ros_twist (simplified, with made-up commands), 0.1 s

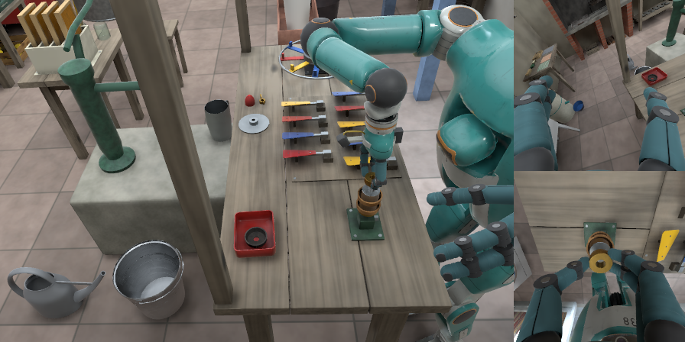R 354 -16 997, -2 1 -100, -23 -97 0, 24, tips 0 -21 145, 12 20 147, -12 20 147. L 462 301 1268, 84 -33 -42, -50 -77 -39, 126, tips 0 75 145, 12 -74 147, -12 -74 147. Camera 715 518 1657, -13 -69 -71, -96 27 -9

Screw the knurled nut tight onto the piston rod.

right_twist: {linear: {x: 0.001, y: 0.000, z: -0.013}, angular: {x: 0.00, y: 0.00, z: 0.00}}
right_gripper: {position: 0.009}
right_thumb: {thumb_x: 0.000, thumb_y: 0.000, thumb_z: 0.000}
right_index: {index_x: 0.000, index_y: 0.000, index_z: 0.000}
right_middle: {middle_x: 0.000, middle_y: 0.000, middle_z: 0.000}
left_twist: {linear: {x: 0.000, y: 0.000, z: 0.000}, angular: {x: 0.00, y: 0.00, z: 0.00}}
left_gripper: {position: 0.126}
left_thumb: {thumb_x: 0.000, thumb_y: 0.000, thumb_z: 0.000}
left_index: {index_x: 0.000, index_y: 0.000, index_z: 0.000}
left_middle: {middle_x: 0.000, middle_y: 0.000, middle_z: 0.000}
